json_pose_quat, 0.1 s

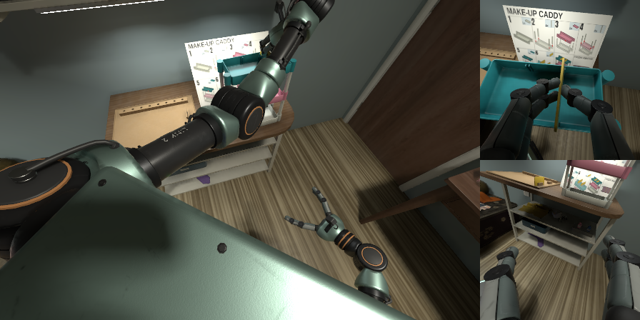R 386 -100 36, 46 82 -35, 89 -40 23, 126, tips 0 -75 146, 12 74 147, -12 74 147. L 759 222 342, 41 53 -74, 76 -65 -4, 0, tips 0 8 144, 12 -7 146, -12 -7 146. Base. Camera 115 28 677, 47 22 -86, 43 -90 0
{"right": {"position": [0.386, -0.100, 0.036], "rotation": [0.227, -0.651, -0.500, -0.524], "gripper": 0.126, "thumb": [0.000, -0.075, 0.146], "index": [0.012, 0.074, 0.147], "middle": [-0.012, 0.074, 0.147]}, "left": {"position": [0.759, 0.222, 0.342], "rotation": [0.168, -0.852, -0.383, -0.315], "gripper": 0.000, "thumb": [0.000, 0.008, 0.144], "index": [0.012, -0.007, 0.146], "middle": [-0.012, -0.007, 0.146]}, "base": [0.000, 0.000, 0.000]}

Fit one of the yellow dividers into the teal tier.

{"right": {"position": [0.387, -0.100, 0.036]}, "left": {"position": [0.758, 0.223, 0.338], "thumb": [0.000, -0.011, 0.134], "index": [0.012, 0.009, 0.139], "middle": [-0.012, 0.008, 0.139]}}
